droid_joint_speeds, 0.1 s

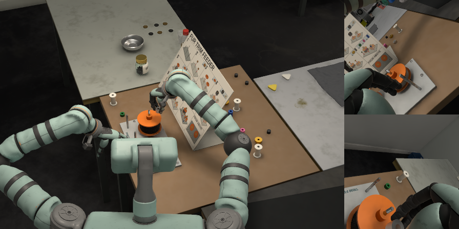R joints 118 39 -53 67 109 -91 35, 707 0 144, -1 0 -100, 71 71 0, 14, tips 13 25 104, 18 51 105, 3 51 105. L joints 107 86 -50 124 132 -79 27, 501 141 132, 0 0 -100, -45 89 0, 81, tips 13 11 103, 18 -89 104, 4 -89 106. Torso joints 41. Base. Camera -699 -111 1428, 73 3 -68, 4 -100 0

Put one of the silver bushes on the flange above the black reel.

[0.28, -0.40, 0.03, -0.75, 0.00, -0.04, -0.27, 1.00, 0.000, 0.000, 0.000, 0.000, 0.000, 0.000, 0.000, 0.000, 0.000, 0.01, -0.01, 0.00, 0.00, 0.00, -0.01, 0.01, 0.00, 0.000, 0.000, 0.000, 0.000, 0.000, 0.000, 0.000, 0.000, 0.000, 0.000, 0.000, 0.000, 0.00]
